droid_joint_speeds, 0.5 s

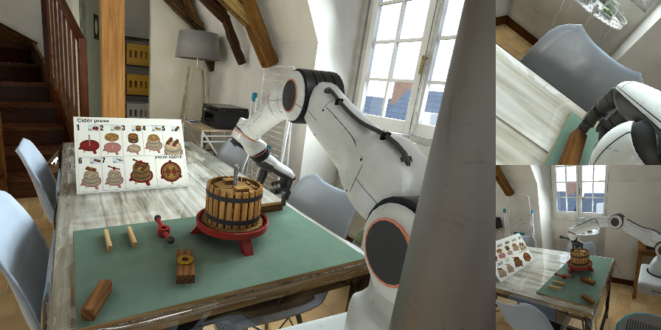R joints 6 60 55 -62 74 76, 808 -210 45, 0 0 -100, 11 -99 1, 57, tips 22 13 177, 21 121 178, 9 62 96, -14 58 85, -30 57 77. Torso joints 461. Base. Camera -160 338 463, 88 -40 -25, -39 -92 9

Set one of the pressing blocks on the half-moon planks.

[0.02, -0.32, 0.32, 0.09, -0.30, -0.23, 0.69, 0.000, 0.000, 0.000, 0.000, 0.000, 0.000, 0.000, 0.002, -0.008, 0.000, 0.001, -0.007, -0.001, 0.002, -0.006, 0.000, 0.000, 0.000, 0.000]
